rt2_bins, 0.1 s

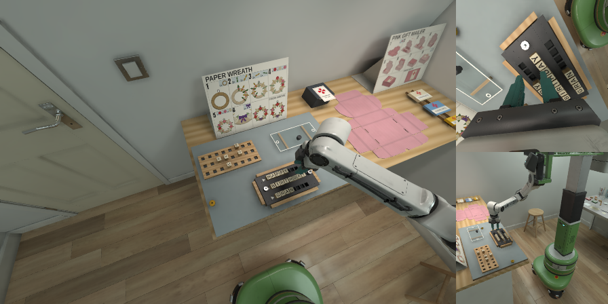R 638 -185 99, 0 0 -100, -88 47 0, 34. Base. Head -20 61. Camera 504 172 670, 46 -17 -87, -34 -94 0

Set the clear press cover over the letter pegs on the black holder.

0 138 119 128 127 129 107 162 128 128 128 128 128
